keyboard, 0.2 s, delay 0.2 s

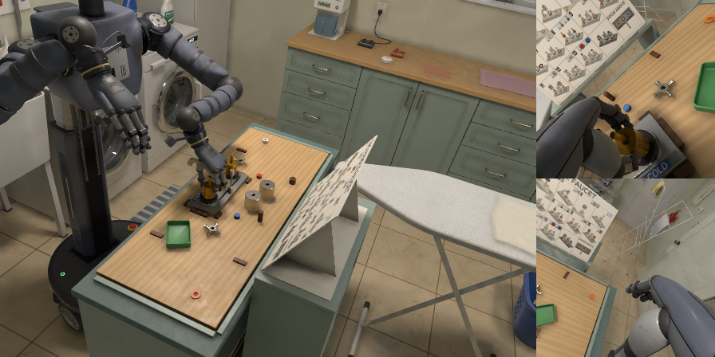R -251 515 827, 0 100 0, 83 0 -55, 96, tips 15 -12 123, 21 106 124, 4 106 125, -13 107 122, -28 104 102. L -83 838 1092, -1 100 -1, -86 0 51, 33, tips 16 -22 124, 24 -70 125, 6 -69 125, -10 -43 55, -22 -42 51. Base. Camera 1774, 7 58 81, 99 -12 0

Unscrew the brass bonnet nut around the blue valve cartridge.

L> f1 e18 z5 thumb 0 3 0 index 0 -3 0 middle 0 -3 0
